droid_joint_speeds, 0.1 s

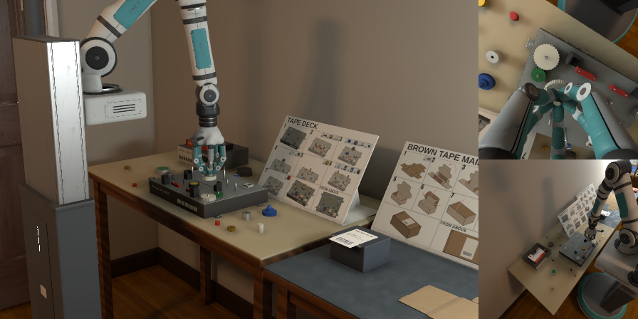R joints 25 35 136 0 9 -88, 367 -140 933, 0 0 -100, 45 89 0, 12, tips 0 -12 145, 13 -4 145, 9 11 146, -9 12 145, -15 -5 146. Torso joints 843. Base. Camera -732 -1683 1484, 60 76 -26, 78 -62 0

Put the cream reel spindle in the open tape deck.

[-0.31, 0.08, 0.12, 0.05, -0.20, 0.26, 1.00, 0.000, 0.000, 0.000, 0.000, 0.000, 0.000, 0.000, 0.000, 0.000, 0.000, 0.000, 0.000, 0.000, 0.000, 0.000, 0.000, 0.000, 0.000, 0.00]
